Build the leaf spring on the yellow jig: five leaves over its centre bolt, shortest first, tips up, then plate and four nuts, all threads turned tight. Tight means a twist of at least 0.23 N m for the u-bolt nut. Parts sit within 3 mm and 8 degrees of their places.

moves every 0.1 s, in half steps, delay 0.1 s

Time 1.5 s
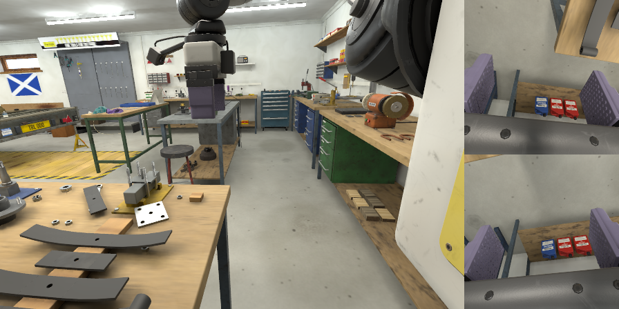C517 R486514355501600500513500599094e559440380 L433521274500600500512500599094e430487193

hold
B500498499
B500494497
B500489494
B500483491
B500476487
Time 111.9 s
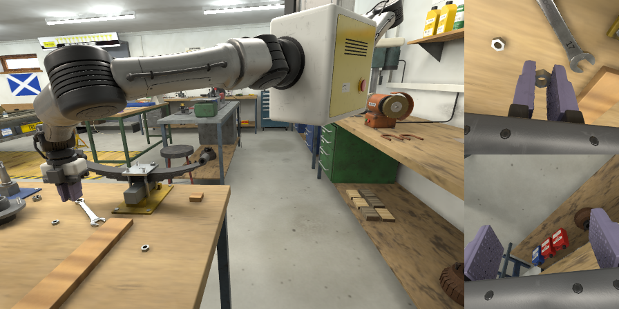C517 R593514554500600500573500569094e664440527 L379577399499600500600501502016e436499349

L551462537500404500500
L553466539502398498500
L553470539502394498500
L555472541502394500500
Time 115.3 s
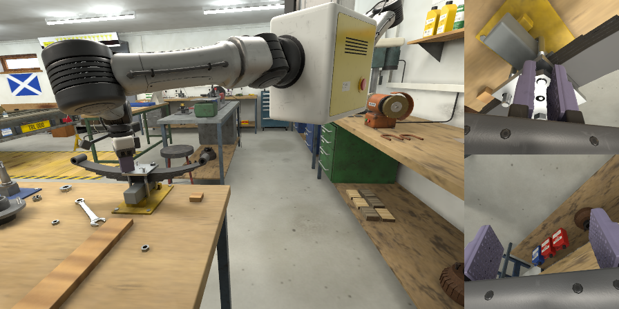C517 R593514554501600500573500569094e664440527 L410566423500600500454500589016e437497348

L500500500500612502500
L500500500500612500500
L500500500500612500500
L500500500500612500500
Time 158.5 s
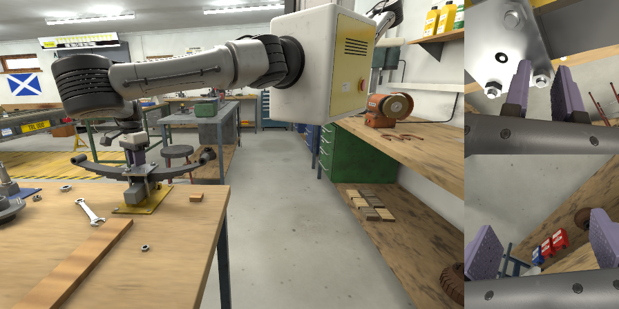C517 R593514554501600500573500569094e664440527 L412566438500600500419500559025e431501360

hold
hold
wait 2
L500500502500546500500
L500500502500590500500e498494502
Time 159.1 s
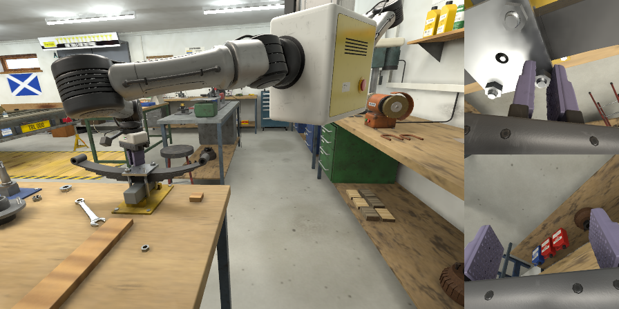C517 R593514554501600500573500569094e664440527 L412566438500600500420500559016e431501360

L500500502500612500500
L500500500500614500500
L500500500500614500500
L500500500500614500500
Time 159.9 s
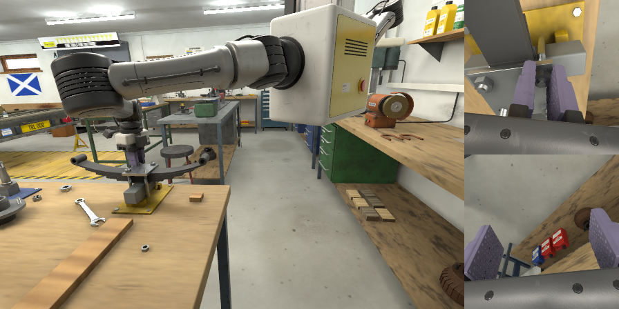C517 R593514554500600500573500569094e664440526 L412566438500600500554500584016e430500361

L500500500500614500500
L500500500500614502500
L500500500500614502500
L500500500500614500500
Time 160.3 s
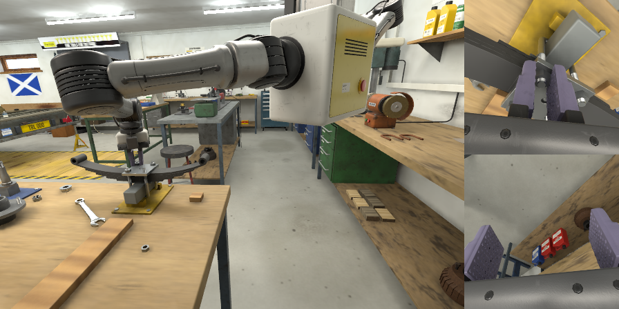C517 R593514554501600500573500569094e664440527 L412566438500600500598500520016e430500361

L500500500500616500500
L500500500500616502500e498492504
L498500500500614502500
L498500500500614500500
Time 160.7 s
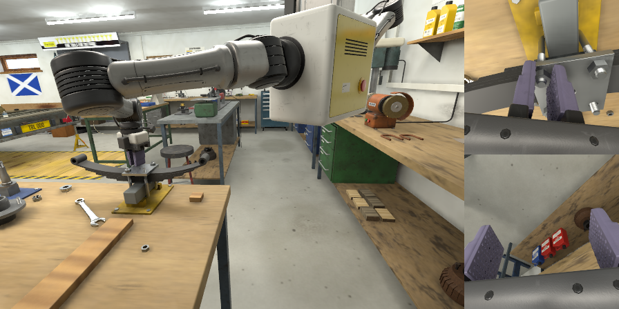C517 R593514554501600500573500569094e664440527 L412566438500600500582500443016e430499361

L498500500500614500500
L498500500500614502500
L498500500500614502500
L498500500500614502500
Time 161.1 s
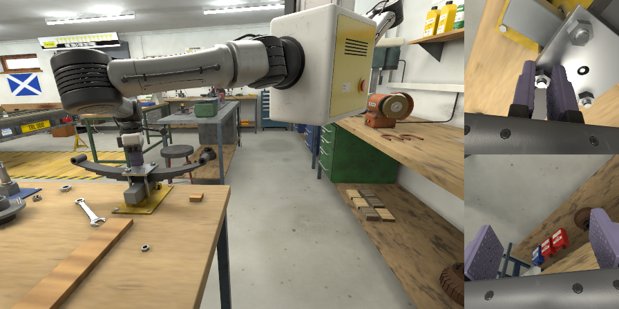C517 R593514554501600500573500569094e664440527 L412566438500600500516500401016e430499361

L498500500500614500500
L498500500500614500500e498494504
L498500502500614500500
L498500502500606502510
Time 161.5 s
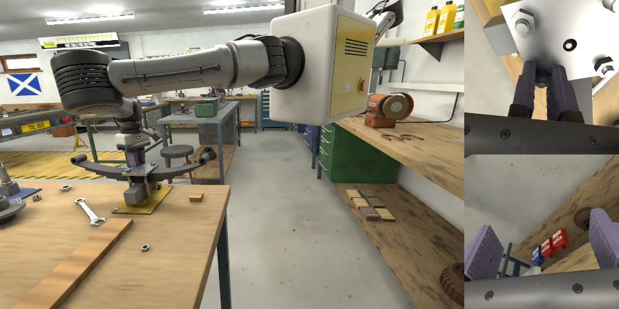C517 R593514554501600500573500569094e664440527 L412566438500600500439500420016e430499361

L498500502500570502509
L498500502500530500500
hold
hold
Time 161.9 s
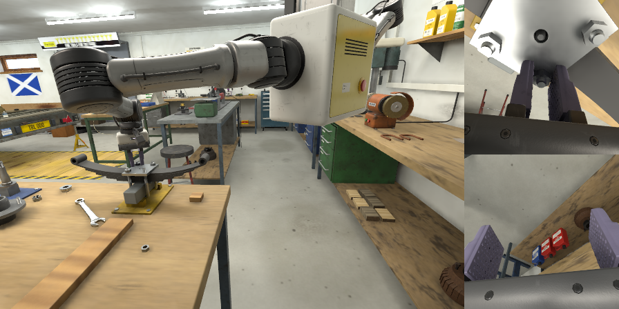C517 R593514554501600500573500569094e664440527 L412566438500600500408500461024e430498361

L502500498
L502500498500492500500
L500500500500452500500
L500500500500410500500
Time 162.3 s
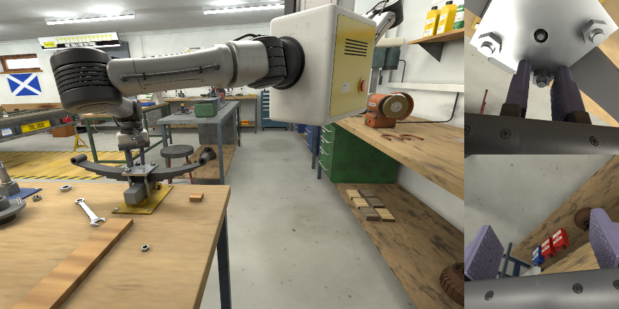C517 R593514554500600500573500569094e664440527 L412566438500600500409500459025e430498361

L500500500500386500500
L500500500500382500500e500496498
L500500500500382500500
L500500502500382500500
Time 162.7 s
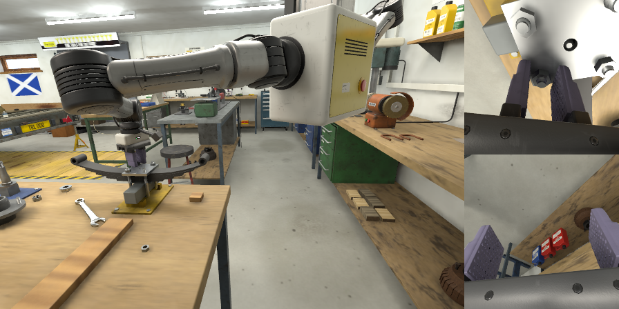C517 R593514554501600500573500569094e664440527 L412566438500600500458500409025e430499361

L500500500500382500500
L500500500500380500500
L500500500500380500500
L500500500500388500500e498496504
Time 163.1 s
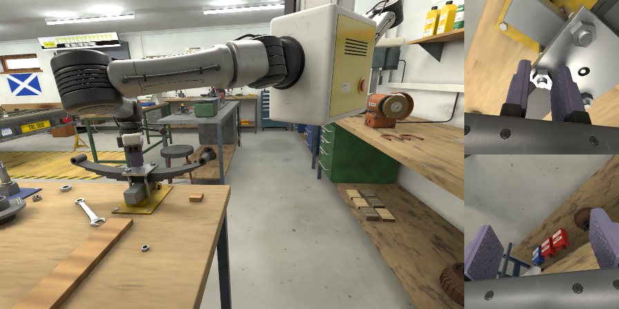C517 R593514554501600500573500569094e664440527 L412566438500600500539500408025e430499361

L500500500500428500500
hold
L500500500500496500500
L500500500500500500475
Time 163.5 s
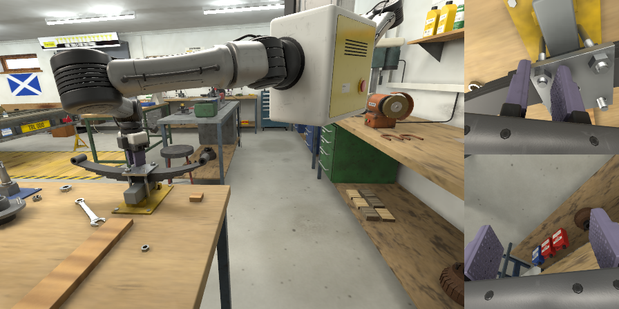C517 R592514554500600500573500569094e664440526 L412566438500600500580500440025e430499361

hold
hold
hold
hold
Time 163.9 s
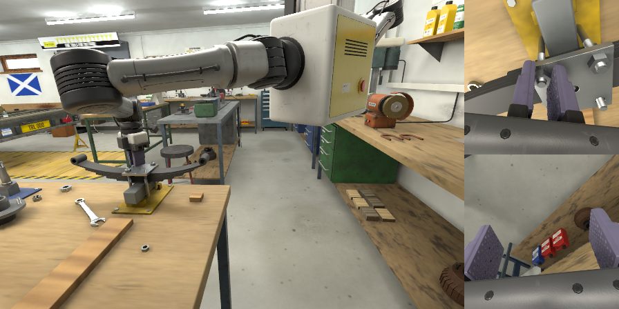C517 R593514554501600500573500569094e664440526 L412566438500600500580500440017e430499361

hold
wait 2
L500500500500542500500
L500500500500586500500
L500500500500608500500
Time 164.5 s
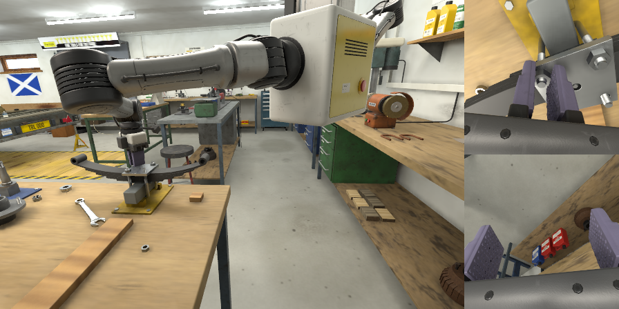C517 R593514554501600500573500569094e664440526 L412566438500600500568500427016e430499361

L500500500500608500500
L500500500500608500500
L500500500500610500500
L500500500500610500500e498492504
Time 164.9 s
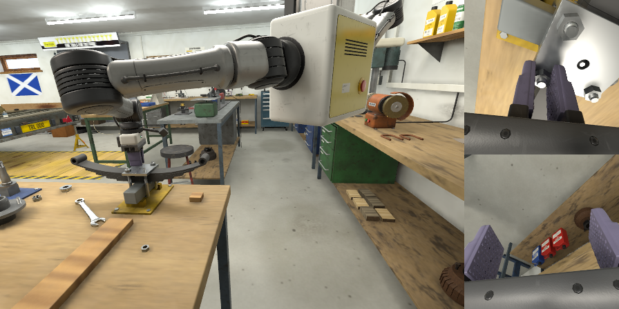C517 R593514554501600500573500569094e664440526 L412566438500600500498500400016e430499361

L500500500500610500500
L500500500500610500500
L500500500500602500512
L500500500500566500500
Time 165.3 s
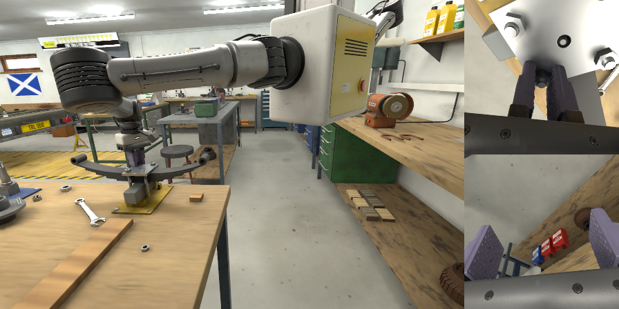C517 R593514554501600500573500569094e664440526 L412566438500600500429500430016e430498361

L500500500500528500500
hold
hold
hold
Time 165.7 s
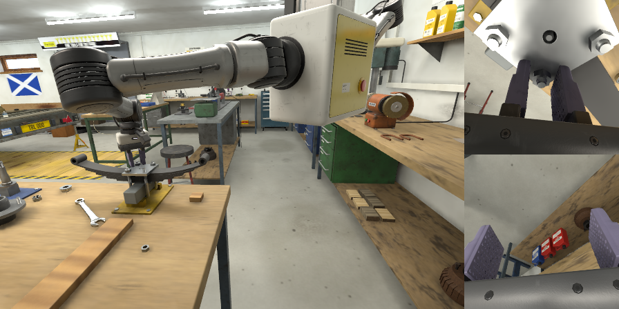C517 R593514554500600500573500569094e664440526 L412566438500600500416500446028e430498361

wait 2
L500486500
L500470500500498500500
L502462492500490500500
L506466482500478500500
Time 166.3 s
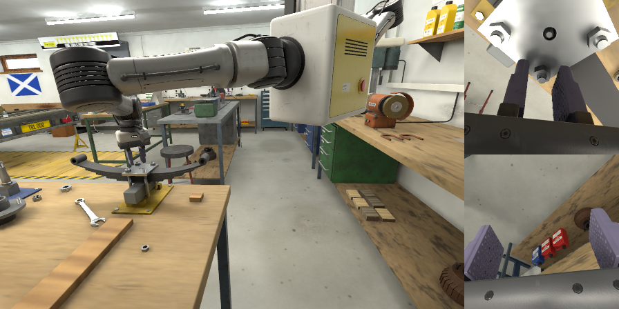C517 R593514554501600500573500569094e664440526 L412564438500600500416500445028e430498360

L511476472500468500500
L511486468500464500500
L511494468500462500500
L513498466500460500500
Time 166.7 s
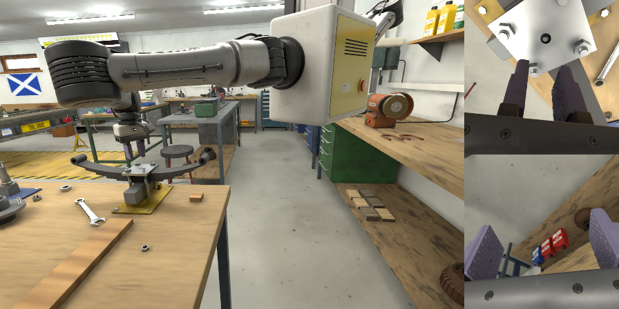C517 R593514554500600500573500569094e664440526 L414558433500600500428500430028e433496355

L515500458500452500500
L519502448500440500500
L524506435500424500500
L528510423500410500500
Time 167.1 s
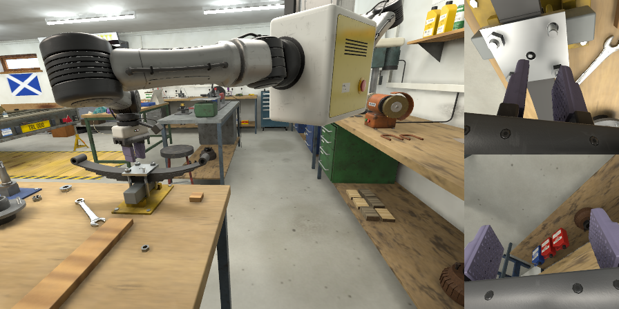C517 R593514554500600500573500569094e664440526 L417558425500600500456500410028e437495347

L532514415500400500500
L534516413500396498500
Re500498500 L532518413500396498500e564484434
L532520411500396500500
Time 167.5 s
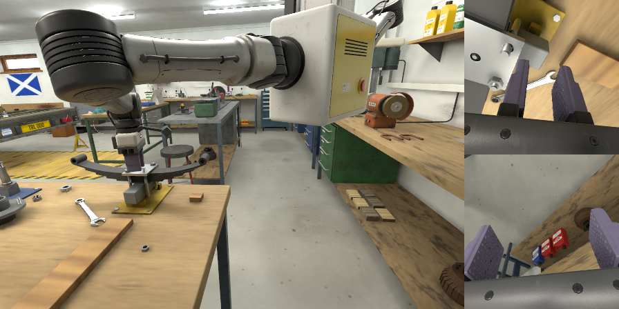C517 R593514554500600500573500569094e664440526 L424561408500600500522500403028e448491334

L532520413500396500500
L532522413500394500500
L532522415500396498500e571486452
L532522417500400500500e571488458
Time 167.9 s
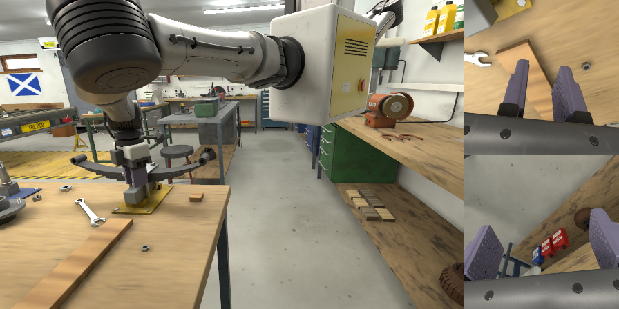C517 R593514554500600500573500569094e664440527 L431565390500600500582500443028e462487322

L528520427500412500500e565490464
L524518439500428500500e553488473
L515514452500444500500e541494481
L513512462500454498500e532496485
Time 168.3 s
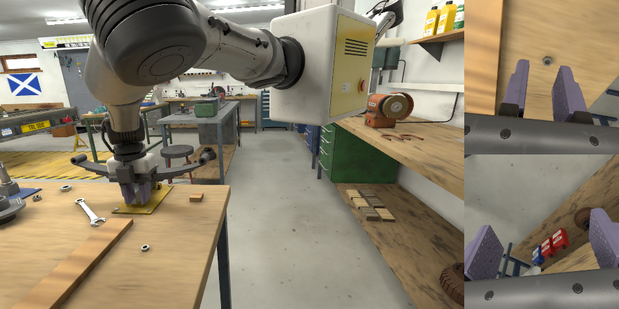C517 R593514554500600500573500569094e664440526 L436569375500600500600500503028e476485314

L513512466500460498500e528502489
L513514466500462500500
L511516470500464500500
L509518474500470500500
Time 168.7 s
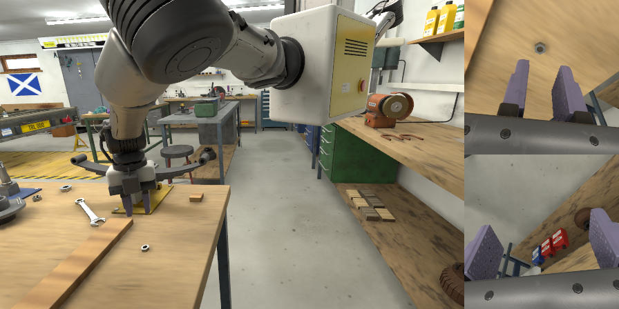C517 R592514554500600500573500569094e664440526 L439572368500600500595500533028e482484312

L504530484498482500500
L502542494
L502544500e478516507
L500536500500500500500
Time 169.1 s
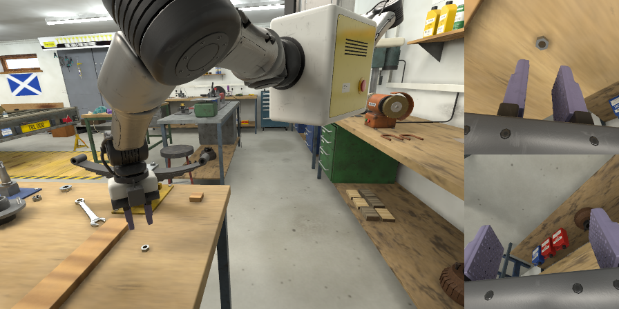C517 R593514554500600500573500569094e664440526 L441577364500600500589500546028e482485312

L500524500
L500512500
hold
L500500500
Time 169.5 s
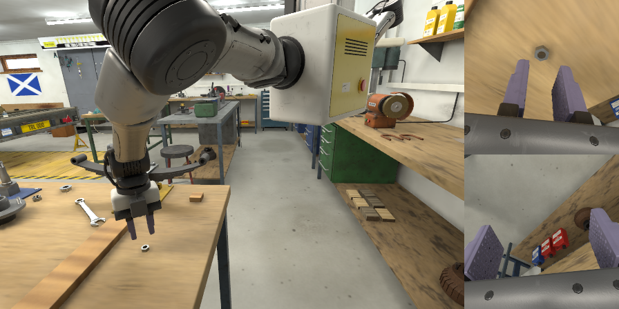C517 R593514554501600500573500569094e664440527 L441583364500600500589500546028e479487313

hold
hold
L500514500
L500530500
L500546502
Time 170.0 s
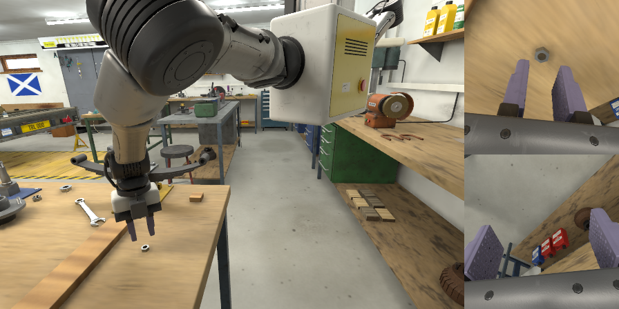C517 R593514554501600500573500569094e664440527 L441585364500600500589500546028e479487313

L500552502
L500542502
L500526500
L500510500
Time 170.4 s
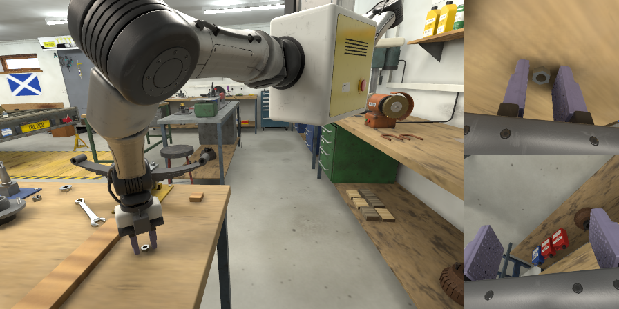C517 R593514554501600500573500569094e664440527 L441594364500600500589500546028e472490316

L500504500
hold
L500500500500500500472
Le496492502
hold
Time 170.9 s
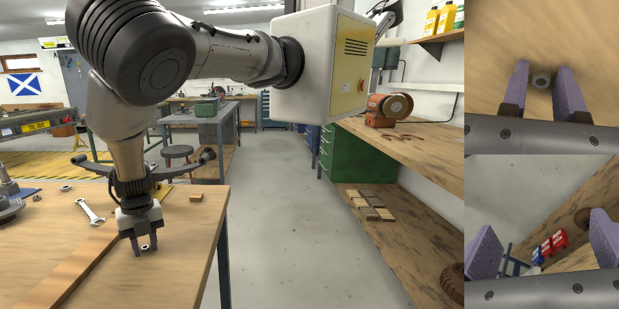C517 R593514554501600500573500569094e664440527 L441595364500600500589500546028e471490317

hold
hold
hold
hold
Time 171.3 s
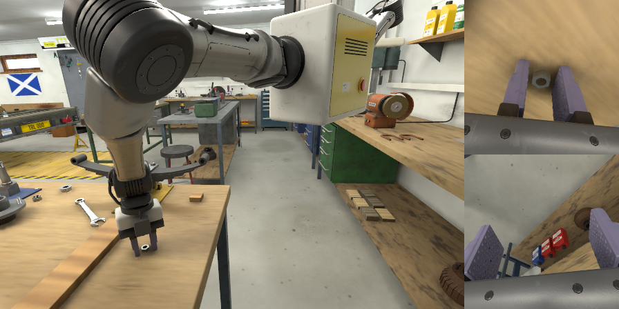C517 R593514554501600500573500569094e664440527 L441595364500600500589500546028e470489317

hold
hold
hold
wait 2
L500484500
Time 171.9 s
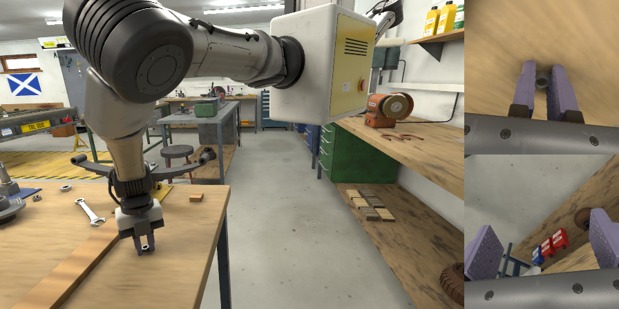C517 R593514554500600500573500569094e664440527 L441595364500600500589500546016e470489317

L498466502500498500500
L498442510500490500500
L493426522500480500500
L491430534500470500500
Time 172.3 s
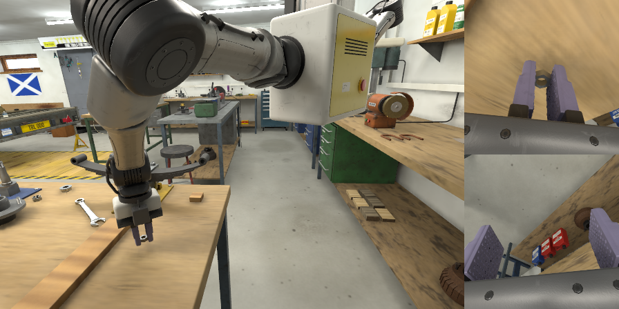C517 R593514554500600500573500569094e664440527 L440587366500600500586500550016e474487315

L489444542500462500500
L487452554500452500500e488516506
L482454566500440500500e474524513
L476454583502426500500
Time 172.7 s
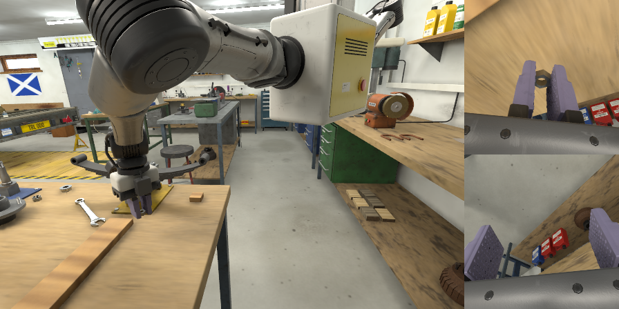C517 R593514554501600500573500569094e664440527 L438575375500600500568500573016e475487314

L474456595502414500500
L471460603500406500500
L471466603500404500500
L471470601500406500500
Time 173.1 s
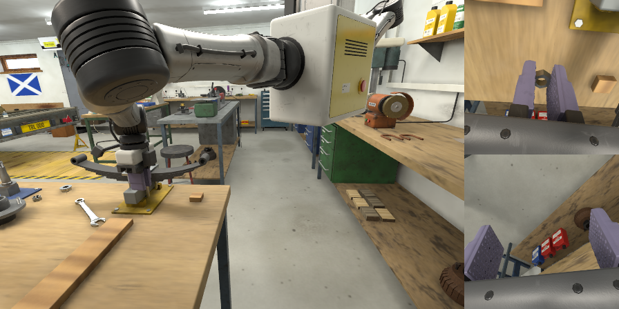C517 R593514554501600500573500569094e664440526 L432566394500600500513500599016e463491321

L474474595502412500500
L478480579500426500500
L482486564500440500500
L487490550500452500500
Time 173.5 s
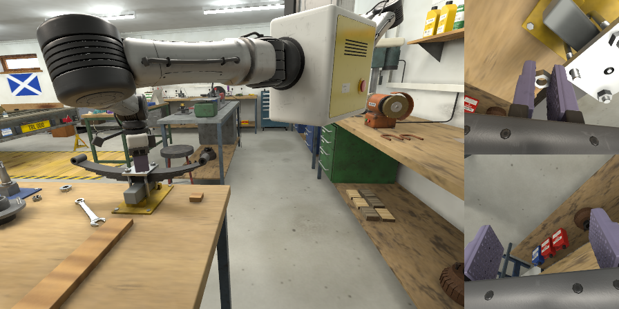C517 R592514554501600500573500569094e664440526 L427561412500600500458500591016e447493335

L489496542502460500500
L491502530502472500500
L496506518500484500500
L498506508500492500500
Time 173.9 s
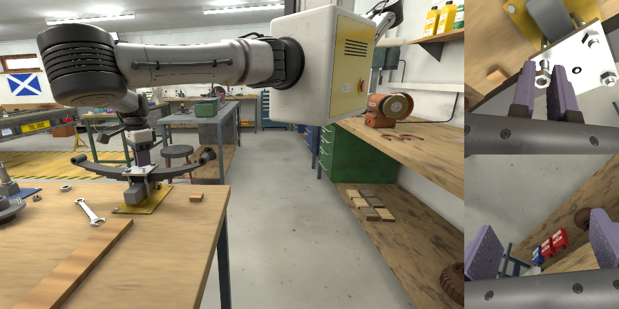C517 R592514554501600500573500569094e664440526 L425561420500600500436500577016e441494342

L498504504500496500500
L500502502500498500500
L500502500
hold
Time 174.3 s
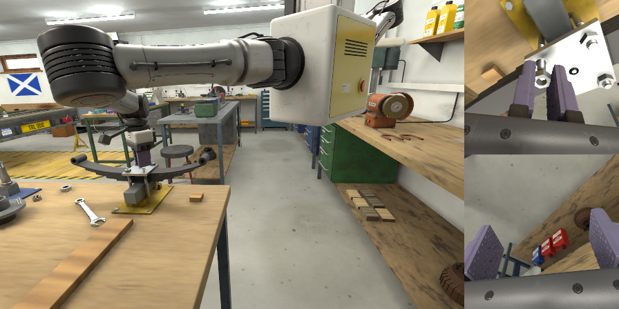C517 R593514554500600500573500569094e664440526 L424561421500600500434500575016e440494343

hold
hold
L500504500500498502500
L500510500
L500514500
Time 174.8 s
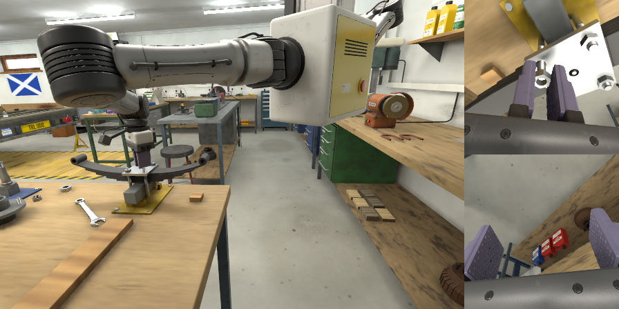C517 R593514554500600500573500569094e664440526 L424562421500600500434500575016e440494343

L500512500498500500500
L500508500
hold
hold
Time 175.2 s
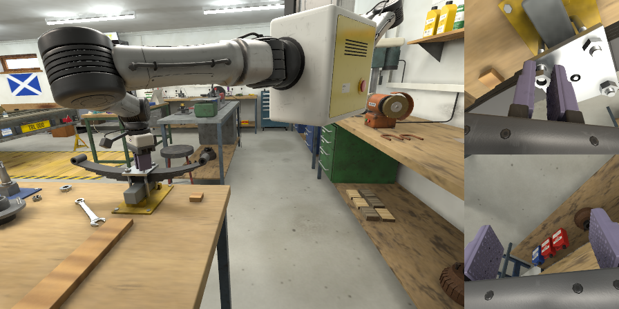C517 R593514554500600500573500569094e664440526 L424564421499600499433500575016e439494344

hold
L500502500
L500506500
L500508500
L500508500500508500500
L500504500500544500500
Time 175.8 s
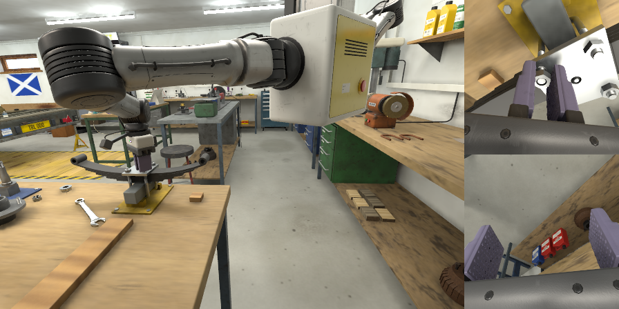C517 R593514554501600500573500569094e664440526 L424565421499600499434500575016e439495344

L500500500500582500500
L500500500500606500500e498496500
L500500500500610500500
L500500500500610500500
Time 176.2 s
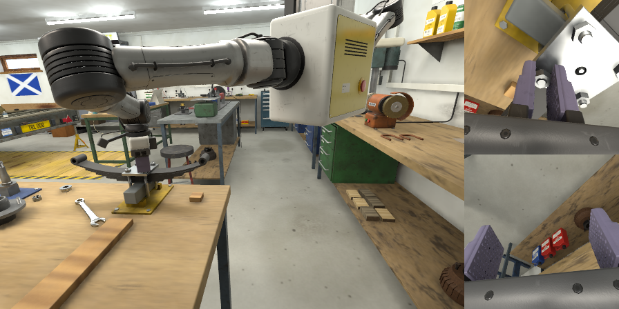C517 R593514554501600500573500569094e664440526 L424566421499600500476500597016e439494344

L500500500500610500500
L500500500500610500500
L500500500498610500500
L500500502498610500500
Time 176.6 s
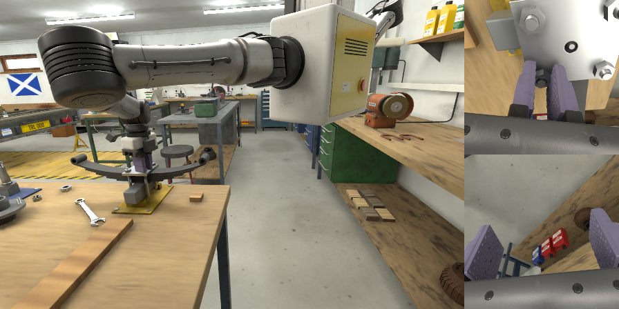C517 R593514554501600500573500569094e664440527 L424566421499600500551500586016e439494344

L500500502498610500500
L500500502500610500500
L500500500500610500500
L500500500500610500500
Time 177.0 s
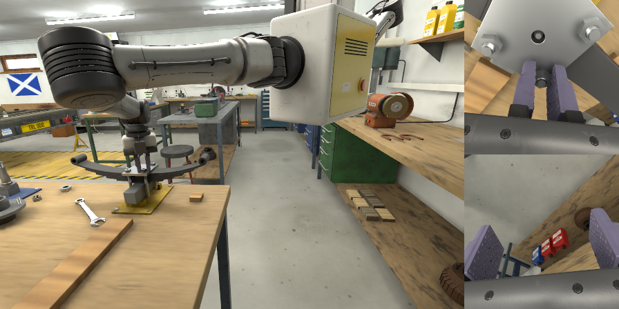C517 R593514554501600500573500569094e664440527 L424566421499600500597500526016e439494344

L500500500498612500500
Re500502500 L500500502498612500500e496494504
L500500502500610500500
L500500502500612500500
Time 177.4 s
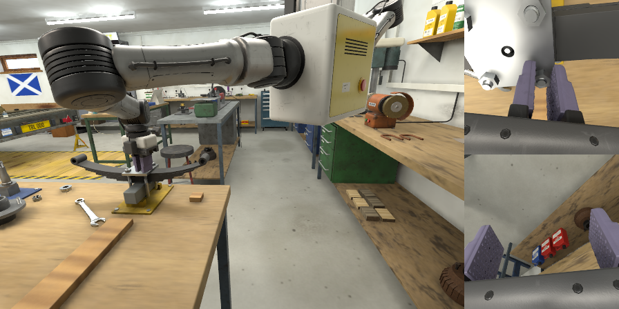C517 R593514554501600500573500569094e664440527 L424566421500600500591500459016e439494344

L500500500500612500500
L500500500500610500500
L500500500500610500500
L500500500500610500500
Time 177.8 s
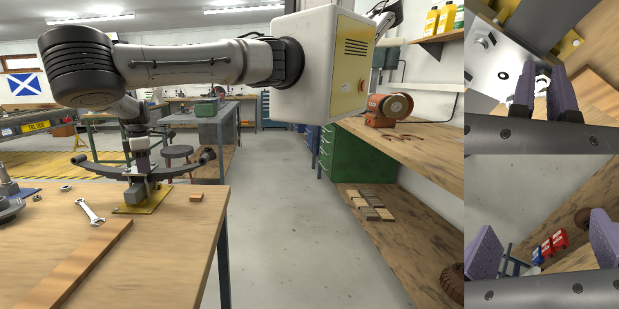C517 R593514554500600500573500569094e664440527 L424566421500600500527500404016e439494344

L500500500498610500500
L500500500498612500500
L500500500498612500500
L500500500500610500500
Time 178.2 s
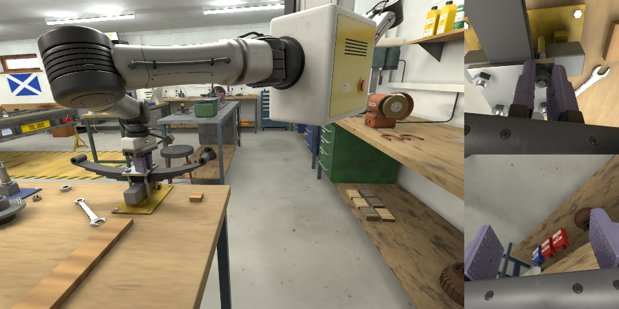C517 R593514554500600500573500569094e664440527 L424566421500600500452500412016e439494345

L500500500500604500510
L500500500500568500509
hold
L500500500500504500500
